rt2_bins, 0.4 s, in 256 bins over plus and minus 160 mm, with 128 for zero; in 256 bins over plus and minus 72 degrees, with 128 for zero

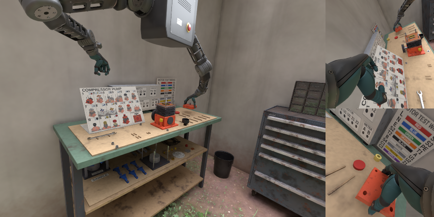R 102 -686 81, 0 1 -100, 100 -4 0, 96, tips 15 -9 123, 21 107 123, 4 106 125, -13 106 121. L 341 160 362, -1 0 -100, -26 97 0, 30, tips 15 -16 107, 16 -78 108, 6 -44 74, -10 -40 66. Base. Camera -484 791 425, 51 -83 -24, -84 -53 6

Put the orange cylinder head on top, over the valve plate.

0 128 127 127 128 128 128 30 128 128 128 128 128 128 128 128 128 128 128 128 128 128 128 128 128 128 175 128 128 128 128 128 128 128 128 128 128 128 128 128 128 128
